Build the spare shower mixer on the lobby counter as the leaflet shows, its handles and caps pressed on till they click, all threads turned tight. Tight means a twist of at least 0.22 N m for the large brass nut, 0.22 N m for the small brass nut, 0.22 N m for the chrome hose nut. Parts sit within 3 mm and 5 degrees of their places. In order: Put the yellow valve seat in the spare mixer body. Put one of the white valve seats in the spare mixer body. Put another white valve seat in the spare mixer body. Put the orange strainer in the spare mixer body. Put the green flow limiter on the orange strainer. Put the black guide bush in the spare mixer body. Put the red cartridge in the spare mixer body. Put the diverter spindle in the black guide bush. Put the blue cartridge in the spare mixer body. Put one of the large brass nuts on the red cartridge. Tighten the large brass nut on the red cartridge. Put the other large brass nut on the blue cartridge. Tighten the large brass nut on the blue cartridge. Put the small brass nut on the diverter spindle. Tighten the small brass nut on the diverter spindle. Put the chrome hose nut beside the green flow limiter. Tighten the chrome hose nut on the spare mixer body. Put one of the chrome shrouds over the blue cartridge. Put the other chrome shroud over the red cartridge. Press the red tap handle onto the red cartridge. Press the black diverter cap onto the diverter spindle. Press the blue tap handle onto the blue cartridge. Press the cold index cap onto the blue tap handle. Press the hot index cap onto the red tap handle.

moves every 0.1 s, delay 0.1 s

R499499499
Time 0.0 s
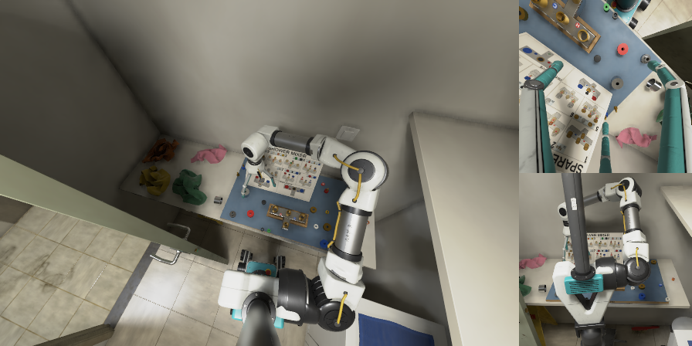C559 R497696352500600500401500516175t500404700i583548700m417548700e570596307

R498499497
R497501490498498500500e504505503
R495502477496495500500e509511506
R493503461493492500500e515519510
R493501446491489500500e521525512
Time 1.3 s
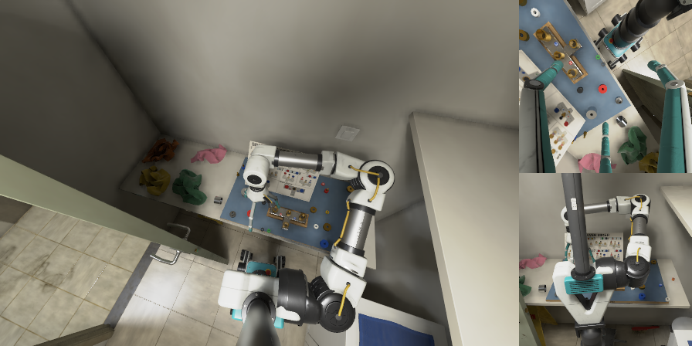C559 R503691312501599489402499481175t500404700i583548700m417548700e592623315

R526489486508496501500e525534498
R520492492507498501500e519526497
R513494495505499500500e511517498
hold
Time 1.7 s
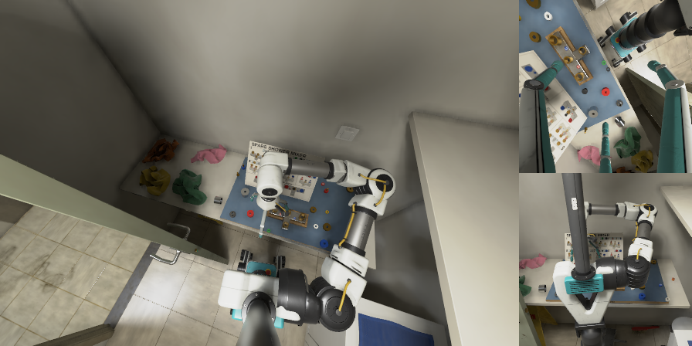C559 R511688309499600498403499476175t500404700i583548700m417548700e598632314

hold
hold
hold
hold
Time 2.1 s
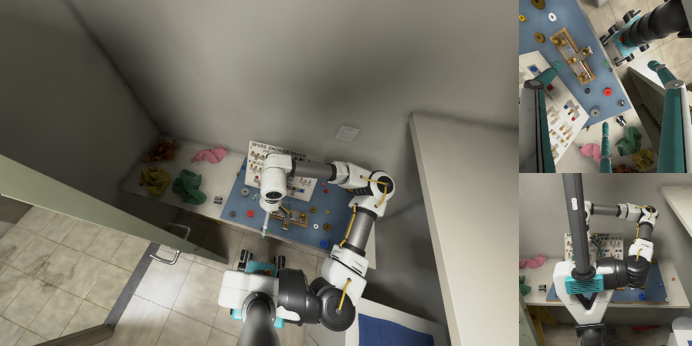C559 R512687308500600500403500476175t500404700i583548700m417548700e598633315

hold
R498499499
R497498498
hold
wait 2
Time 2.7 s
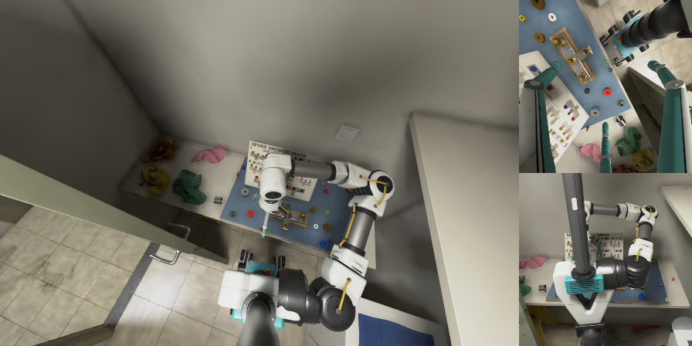C559 R512687308500600500403500476175t500404700i583548700m417548700e598633315

hold
R499503500e503505499
R499510500e504511499
R499520500e504520501
R499528500e504527502
R499530499e504530504
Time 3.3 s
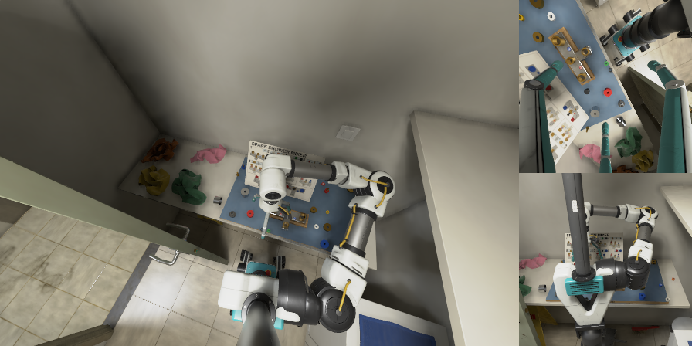C559 R512687307500600500403500476175t500404700i583548700m417548700e598633314

R499527499e504528504
R498519498
hold
hold
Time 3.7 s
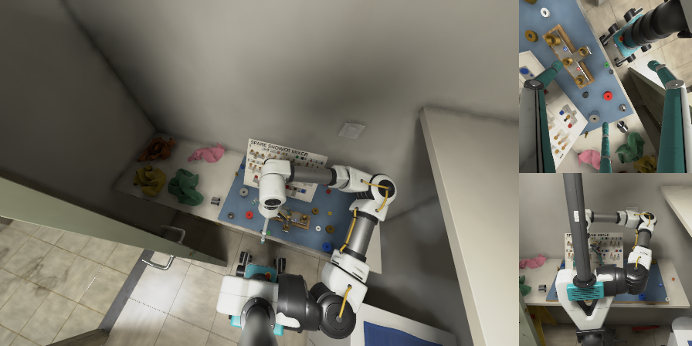C559 R511687302500600500403500476175t500404700i583548700m417548700e597632310

hold
hold
hold
hold
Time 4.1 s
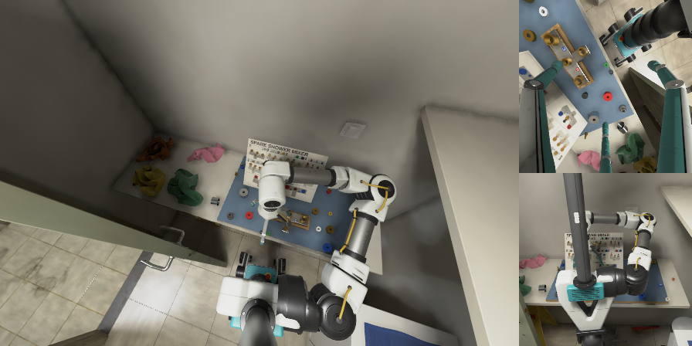C559 R511688302500600500403500476175t500404700i583548700m417548700e597632310

R508502501500490500500e516497490
R519506504500479500500e526501484
R536511509501462500500e542513476
R549515512501449500500
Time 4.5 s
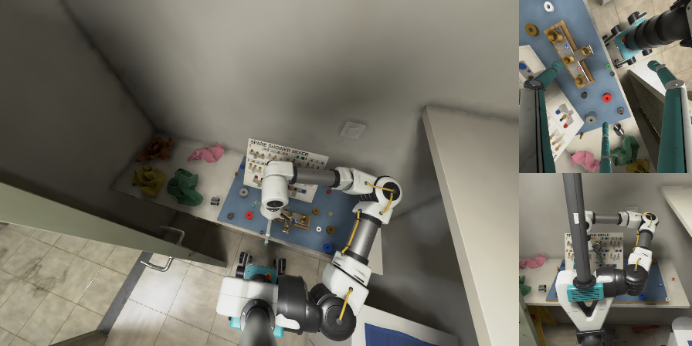C559 R516689303500600500409500459175t500404700i583548700m417548700e603631306

R558519515500440500500
R562520515500435499500
R563521516500433499500
R563521516501432499500
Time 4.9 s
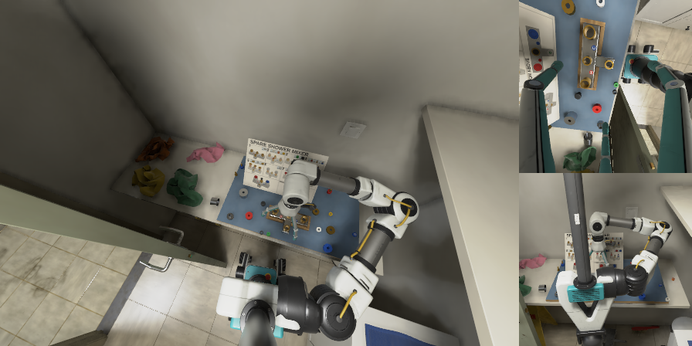C559 R537695308499600500462499407175t500404700i583548700m417548700e619643295

R563521515501432499500e547529445
R563521515501432499500
R564520515501432499500
R564521516501431499500
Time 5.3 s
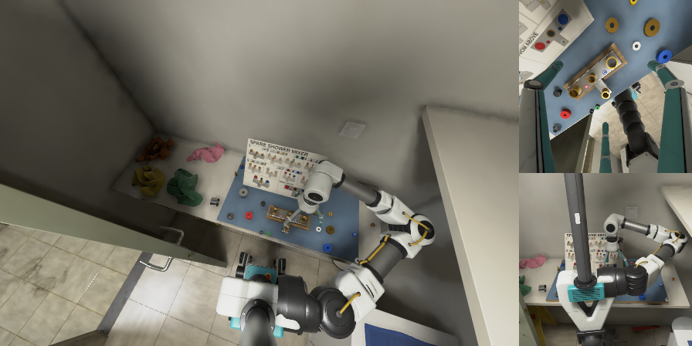C559 R554702313499600500525500403175t500404700i583548700m417548700e632653279

R564521517501431499500
R563520516501431499500
R563520516501432499500
R563521515501432499500
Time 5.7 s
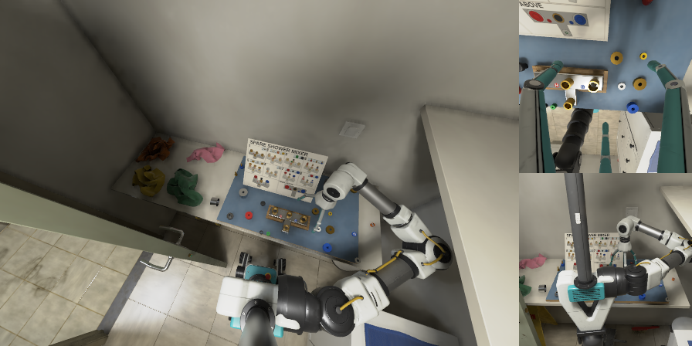C559 R574709318499600500584501446175t500404700i583548700m417548700e640657263

R562524516501432499500e513503458
R560528515501432499500e510502463
R551535513500434499500
R540539509500439499500t500503500i498499500m502499500
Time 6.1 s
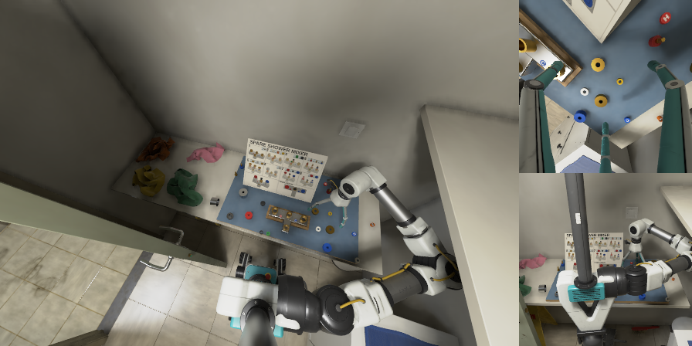C559 R595719324499600500597501523175t500404700i583548700m417548700e643659251

R525537506501453499500t500508500i493496500m507496500
R513530503501469499500t500512500i490494500m510494500
R504519500501484500500t500511500i490495500m510494500
Rt500511500i490495500m509495500
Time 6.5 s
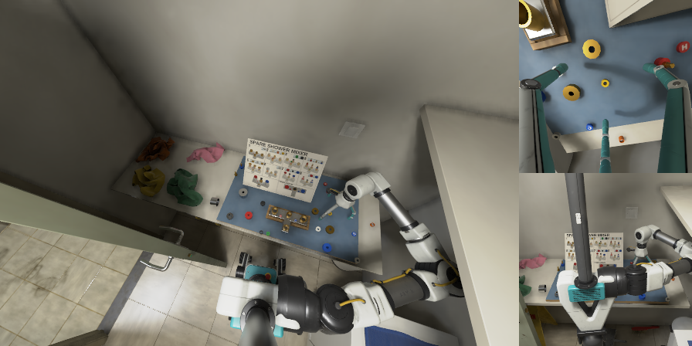C559 R600728325500600500584500554153t500417700i572542700m428541700e643661248

R499503499500497500500t500511500i491495500m509495500
Rt500511500i491494500m509495500
Rt500511500i491494500m509495500
Rt500511500i491494500m510494500
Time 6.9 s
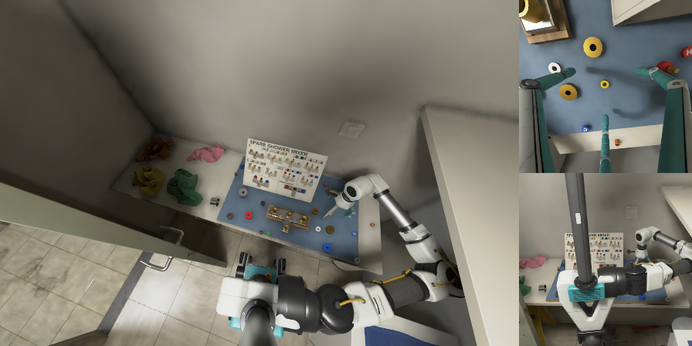C559 R600729325500600500583500556125t500432700i560534700m440535700e643661247

Rt500511500i490495500m510494500
Rt500511500i490495500m510494500
Rt500511500i490494500m510494500
Rt500511500i490494500m510494500
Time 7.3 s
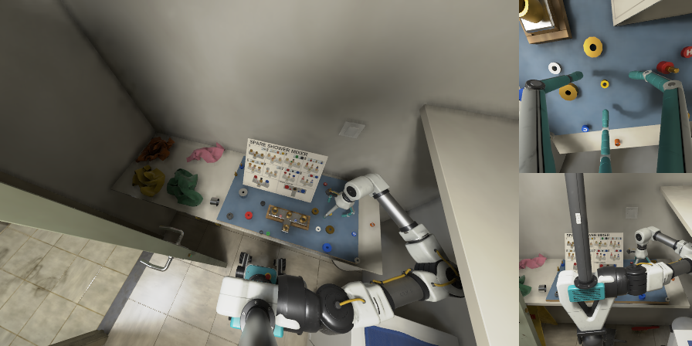C559 R600729325500600500583500556094t500447700i547527700m453527700e643661248

Rt500512500i490494500m510494500
Rt500512500i490494500m510494500
Rt500512500i490494500m511494500
Rt500512500i489494500m511494500
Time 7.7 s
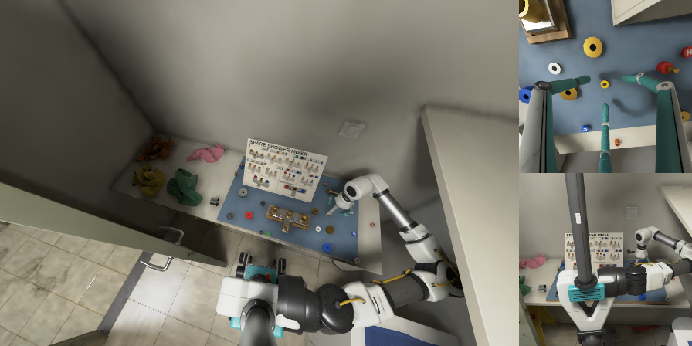C559 R600729325500600500583500556063t500464700i534519700m467519700e643661248

Rt500513500i489494500m511494500
Rt500506500i489494500m511494500
Rt500506500i495497500m505497500
Rt500502499i499499499m501499499
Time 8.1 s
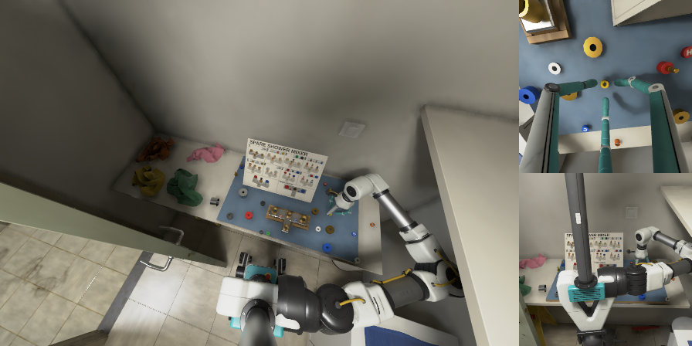C559 R600729325500600500583500556036t500476700i521512700m479512700e643661248

Rt500510498i491495497m509495497
R499503499t500503499i497498499m503498499
R499508498t500509498i488493497m512493497
R499515498t500496501i503502502m497502502
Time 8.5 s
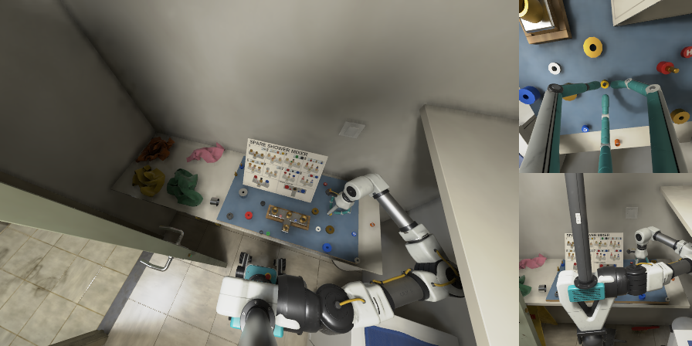C559 R600730325500600500583500556020t500483698i514508698m486508698e644661247

R499520498m495503502
R499520498
R499517499
R499510499
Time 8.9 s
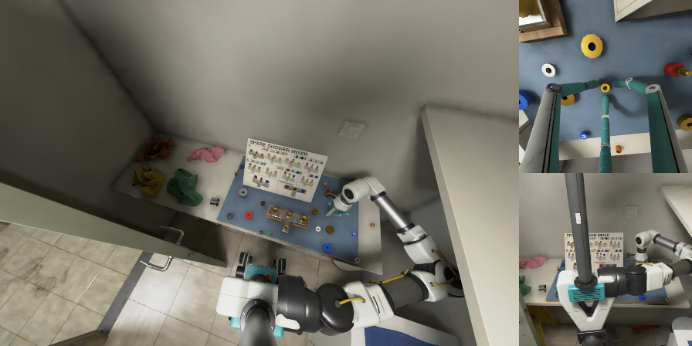C559 R600736324500600500583500556030t500479699i519511700m481511700e643663247

R499505499
hold
hold
R499499499500501500500
R499497499i501500500
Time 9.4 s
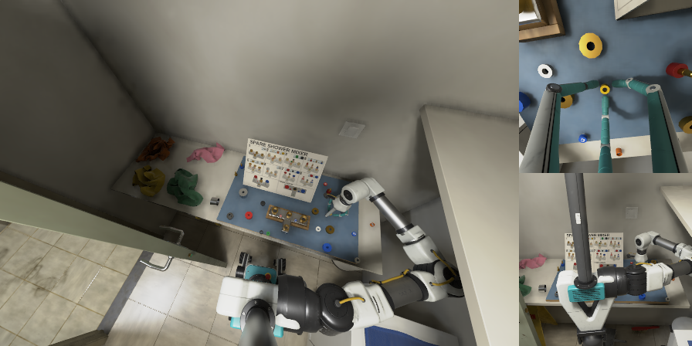C559 R600737325500600500583500556030t500479699i518511699m481511699e644663247

hold
Rt500502500i498499500m502499500
R498497499t500504500i496498500m504498500
Rt500504500i496498500m504498500
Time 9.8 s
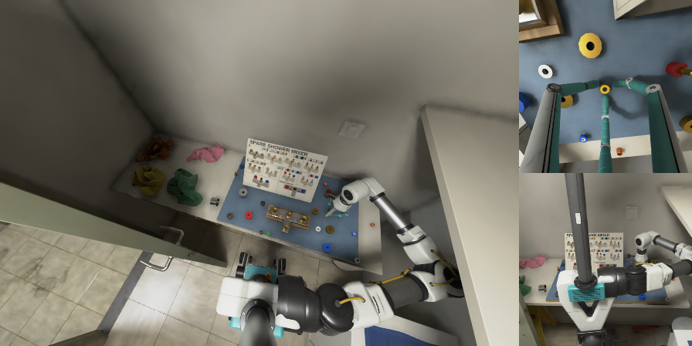C559 R600737324500600500583500556024t500482699i516509699m484509699e644663247

Rt500504500i496498500m504498500
R499498499t500504500i496498500m504497500
Rt500504500i496498500m504497500
R499497499t500504500i496498500m504497500
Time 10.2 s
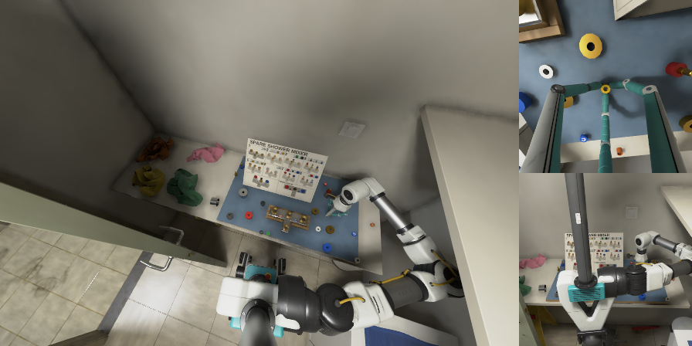C559 R600737324500600500583500556017t500485699i513507700m487507700e644663247

R499492499t500502499i497498499m503498499
R499486499t500506497i492495496m509495496
R499482499i491495496
R499482499t500506498
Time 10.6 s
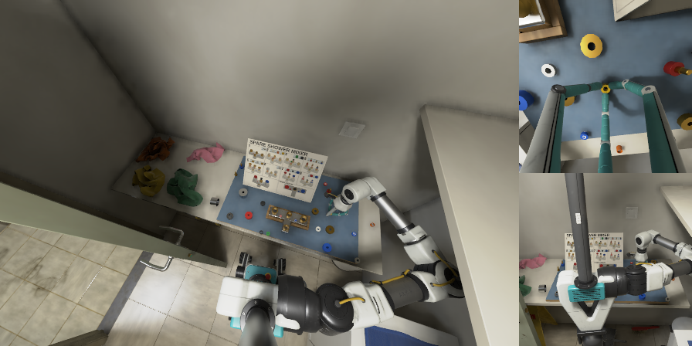C559 R600734324500600500583500556014t500487699i512506699m488507699e644662247

R499487499
R499492500
hold
hold
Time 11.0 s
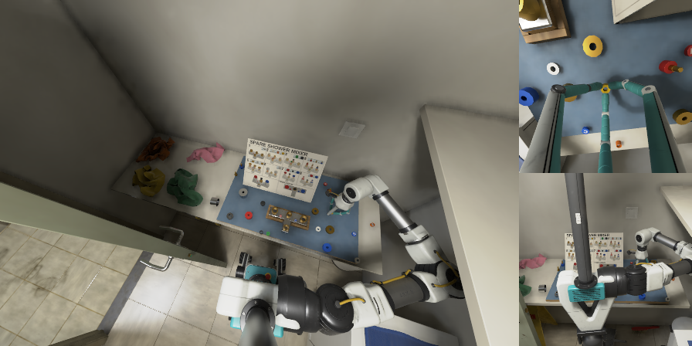C559 R600731324500600500583500556014t500487699i512506699m488507699e644661247

hold
hold
R496488499500508499500
R491476498500518499500
R473465497500535500500e497492514
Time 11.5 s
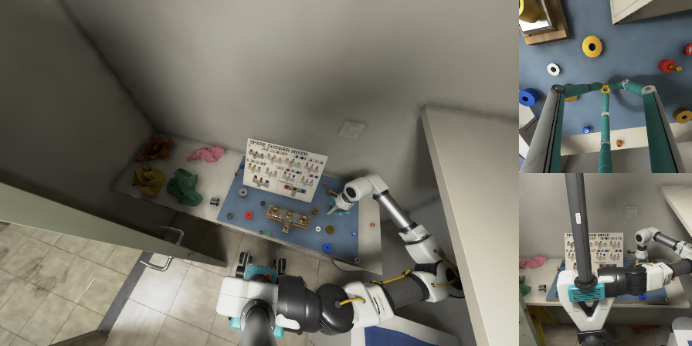C559 R599727324500600500588500547014t500487699i512506699m488507699e643661247

R455460495500550500500
R439464494500560500500t500505499i492497498m509494497
R430470493500565500500
R426475493500566500500
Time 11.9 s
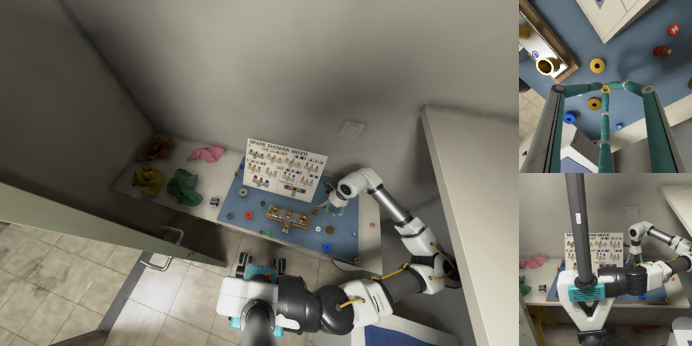C559 R584717323500600500600500495014t500486699i512507699m488507699e641659258

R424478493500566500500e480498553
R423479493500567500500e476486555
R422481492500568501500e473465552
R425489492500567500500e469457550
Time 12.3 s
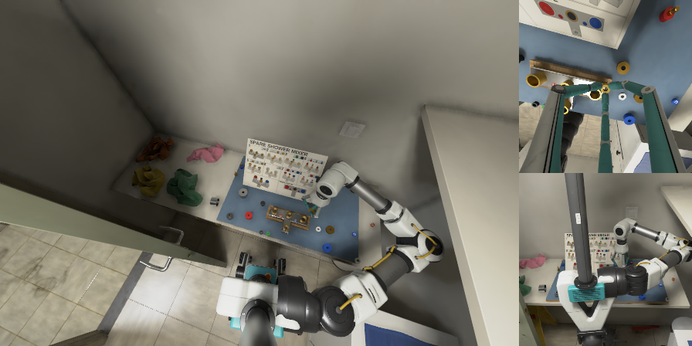C559 R557710321500600501566500425014t500486699i512507699m488506699e633655276

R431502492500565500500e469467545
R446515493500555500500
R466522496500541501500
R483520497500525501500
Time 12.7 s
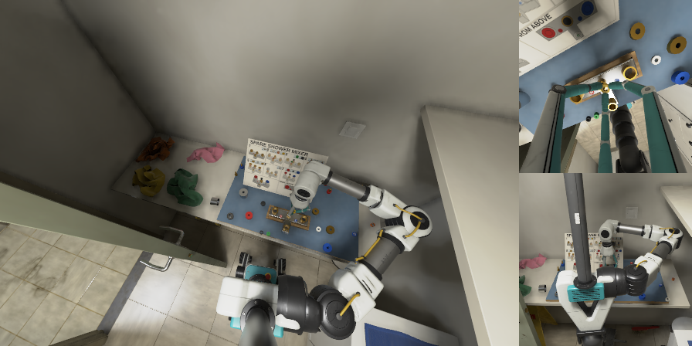C559 R543713320501600500518500402002t500491698i506504698m494502697e625647289

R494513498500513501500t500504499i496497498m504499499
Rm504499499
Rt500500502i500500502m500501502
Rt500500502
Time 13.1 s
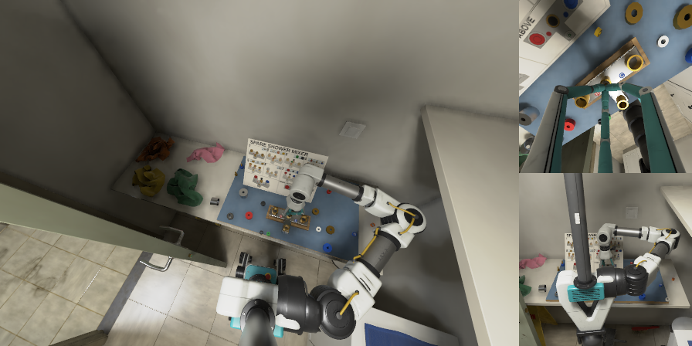C559 R541717319500600500507500400001t500492698i506503698m495502698e624649290

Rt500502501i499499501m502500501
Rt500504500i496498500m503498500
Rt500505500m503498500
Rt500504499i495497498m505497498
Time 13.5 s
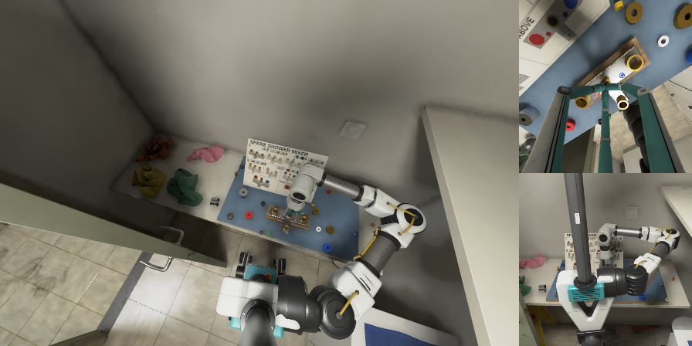C559 R541717319500600500507500400000t500494700i505504700m495503700e624649290

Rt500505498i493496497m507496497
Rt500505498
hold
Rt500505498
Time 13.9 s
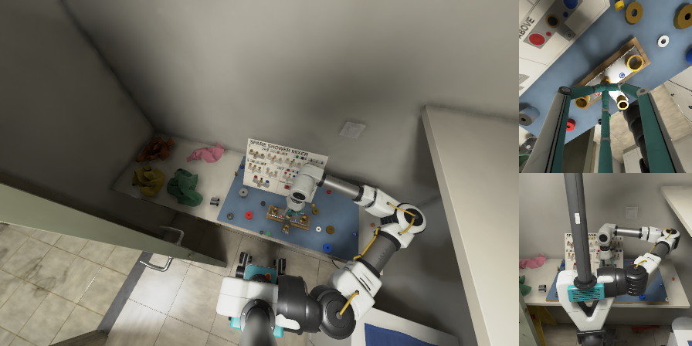C559 R541717319500600500507500400000t500495700i505503700m495503700e624649290

R500498500500501500500
R506492502500506500500t500499499i500499499m501500499
R516488507500514500500t500489500i509505500m491505500
R536491516500526500500t500484500i514508500m486508500
R555499525500536500500t500487500m487507500
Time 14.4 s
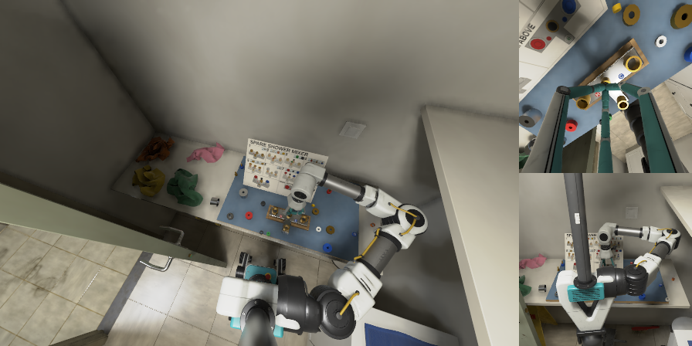C559 R546714322500600500495500400018t500483699i513508700m487507700e626648287

R571508532500543500500i507504500m493504500
R577515535500546500500t500498500
R572522532500544500500
R560526527501539499500e516509471
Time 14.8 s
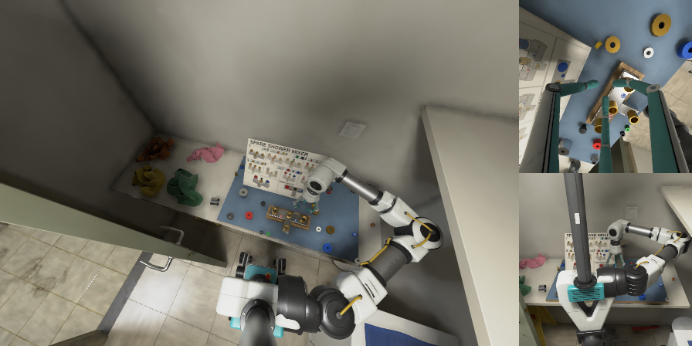C559 R568718332499600499450499413033t500477699i520512700m480511699e635652274

R540527517501529499500
R522524509501519499500
R508516504
R502508501
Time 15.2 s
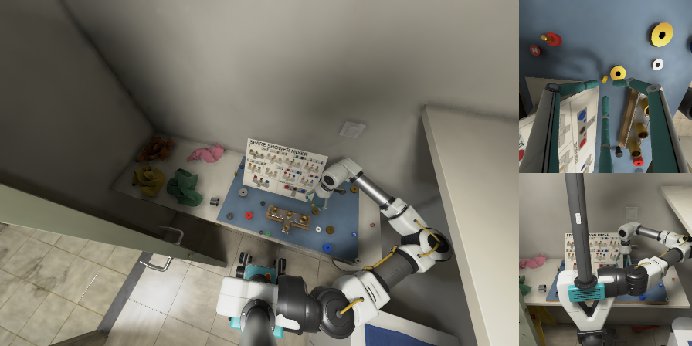C559 R578726336499600500430499429033t500477699i520512700m480511699e636654270

R500502500500502499500
R499500499
hold
hold
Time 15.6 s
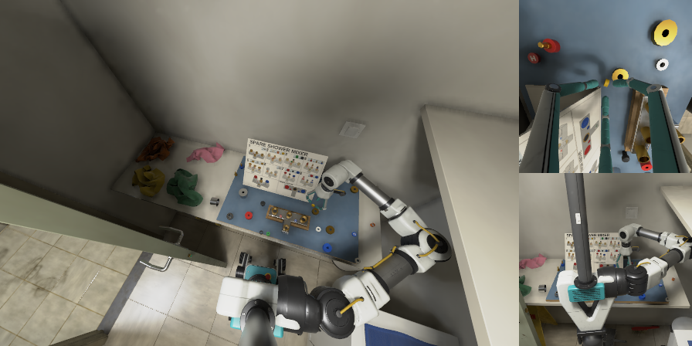C559 R578727337500600500428500431033t500477699i520512700m480511699e636654270

R499504500500491500500t500503500i497498500m503498500
R500509500500483500500t500504500i495497500m504498500
R500512500500478500500t500504500m504498500
R500512500501478500500t500504500i495497500m504498500
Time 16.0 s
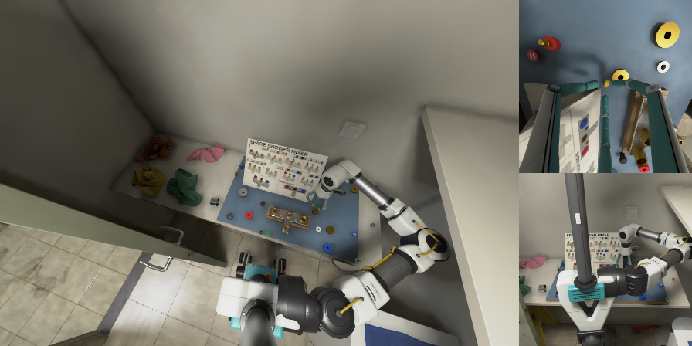C559 R579729337500600500435500424025t500481699i516509700m483509699e636655270

R499508500501485500500t500504500i495497500m504498500
Rt500504500i495497500m504498500
R499501499500497500500t500504500i495497500m504498500
Rt500504500i495497500m504497500
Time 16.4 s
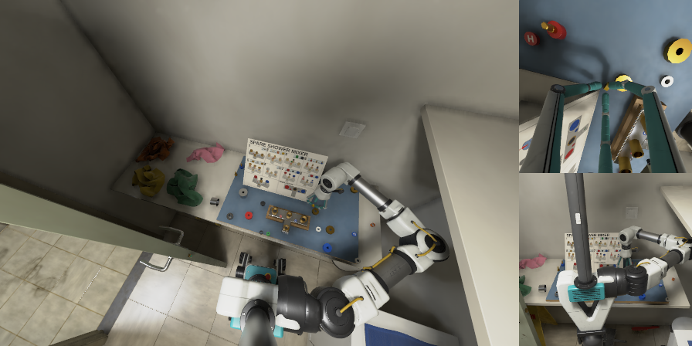C559 R579732337500600500448500414012t500487699i509505700m489507699e637656270

R499501499500499500500t500504500i495497500m504497500
R499502499t500504500i495497500m504498500
Rt500504500i496498500m504498500
Rt500504500m504498500
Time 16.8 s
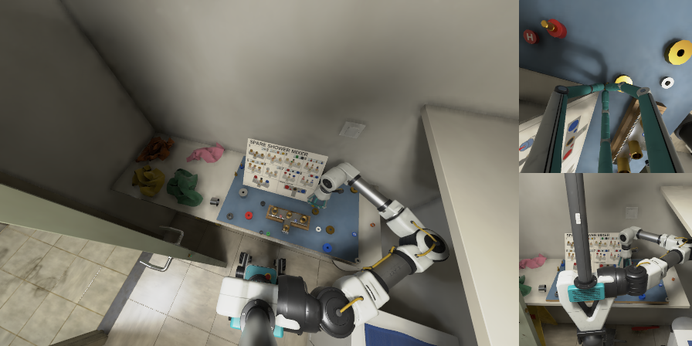C559 R579732337500600500449500414001t500492699i504502700m493503700e637656270

R500500501t500505500m505498500
R501500503t500505500
R502501505t500504498i494496497m507497497
R503501507m507496496
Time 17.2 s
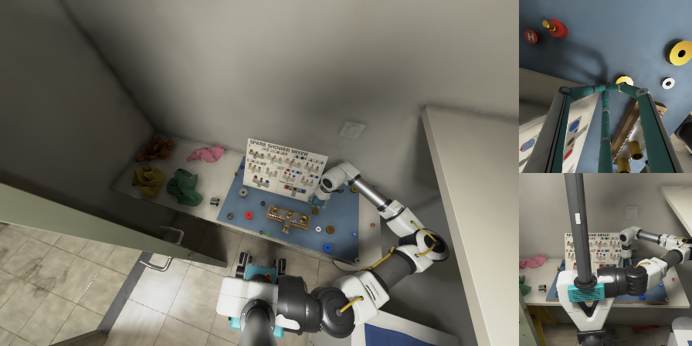C559 R579732338500600500449500414000t500494700i504503700m494503701e637656270

R504502507
R505502507i494496498
R506501505
R507499503i494497498
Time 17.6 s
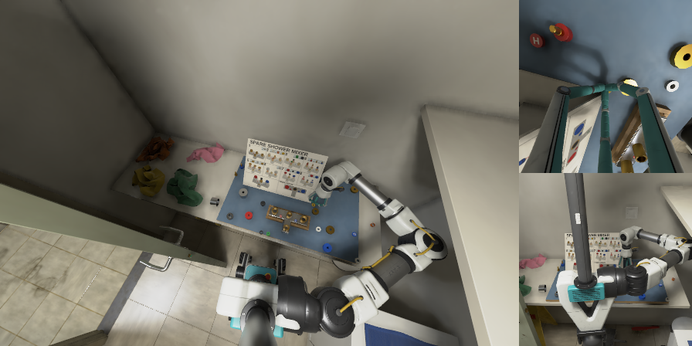C559 R581733340500600500449500414000t500493699i504502699m494502700e636656271

R505493500t500500499i498499498m502500498
R502488497t500494500i506504500m495504500
R498486494t500489500i511507500m491506500
R495489491i511506501m491506501
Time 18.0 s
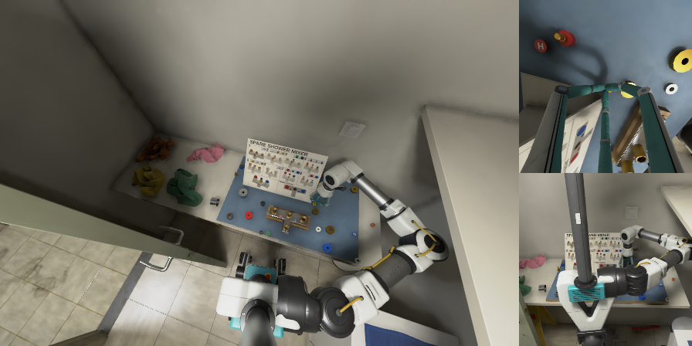C559 R582731340500600500449500414012t500486699i510506699m490506699e637656269

hold
Ri502501500
R498498498
hold
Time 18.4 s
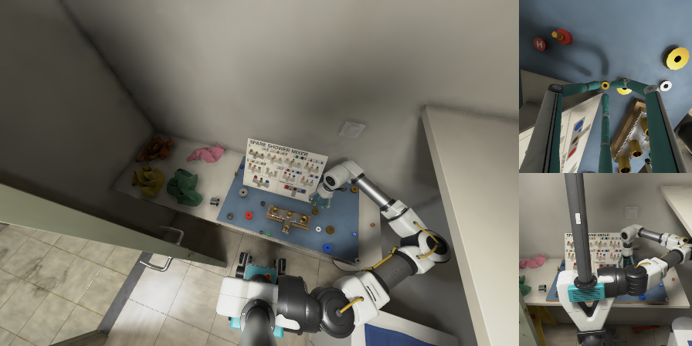C559 R581730338500600500449500414023t500482699i516509700m484509700e637655269

hold
R497503499500493500500t500496501i503502500m497502500
R496507500500485500500e500500500
R496512500500479500500t500497500
R497514500500478500500
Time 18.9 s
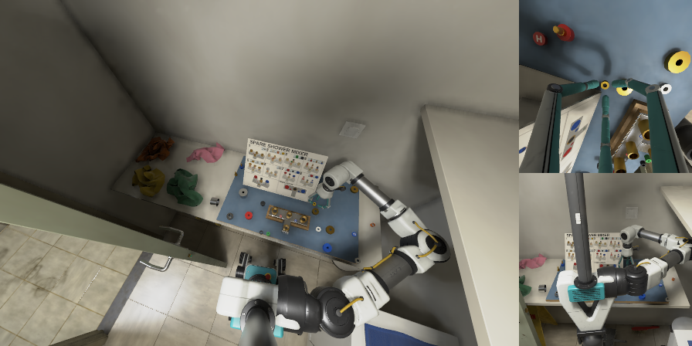C559 R581732338500600500460500408030t500478700i519511700m482511700e637656269

R498515500500483500500
R498515499
R498511499
hold
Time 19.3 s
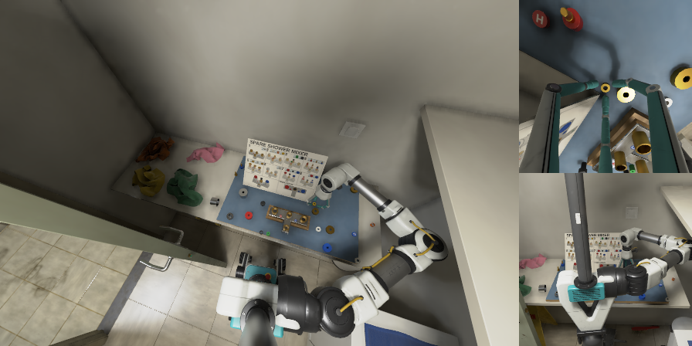C559 R580737339500600500474500404031t500478699i519511700m481511700e636657270

R499502499
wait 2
R499498499
R499497499m499500500
hold
Rt500503500i498499500m503498500
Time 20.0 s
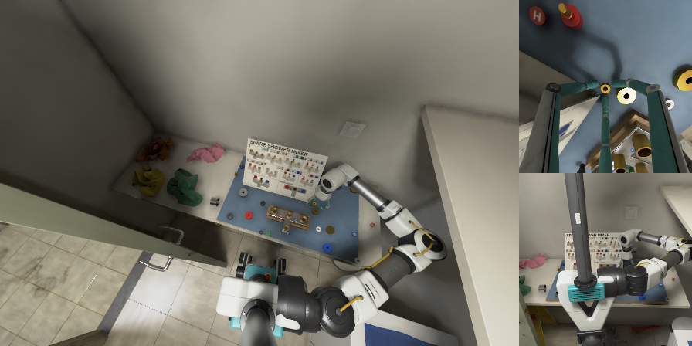C559 R580737338500600500474500404031t500478699i519511699m481511700e636657270

Rt500505500i496498500m505498500
Rt500505500i496498500m505498500
Rt500505500i496498500m505497500
Rt500505500i496497500m504497500
